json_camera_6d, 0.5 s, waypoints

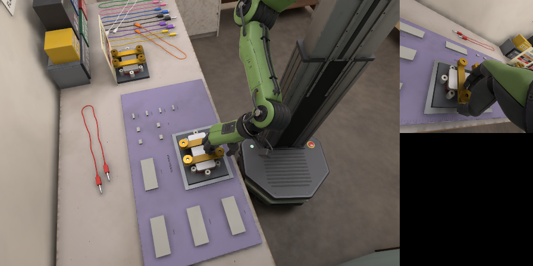R 61 57 730, 1 51 86, -98 -15 10, 39, tips 15 21 125, 20 77 125, 6 72 126, -10 40 66. Base. Camera 728, 1 -51 -86
{"arm": {"position": [0.061, 0.057, 0.730], "rotation": [-0.176, 0.849, -0.498, -0.984, -0.146, 0.100], "gripper": 0.039, "thumb": [0.015, 0.021, 0.125], "index": [0.020, 0.077, 0.125], "middle": [0.006, 0.072, 0.126], "ring": [-0.010, 0.040, 0.066]}, "base": [0.000, 0.000, 0.000]}

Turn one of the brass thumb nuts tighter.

{"arm": {"position": [0.061, 0.054, 0.730], "rotation": [0.056, 0.860, -0.507, -0.998, 0.059, -0.012], "gripper": 0.036, "thumb": [0.014, 0.021, 0.125], "index": [0.021, 0.073, 0.126], "middle": [0.007, 0.072, 0.126], "ring": [-0.010, 0.040, 0.066]}, "base": [0.000, 0.000, 0.000]}
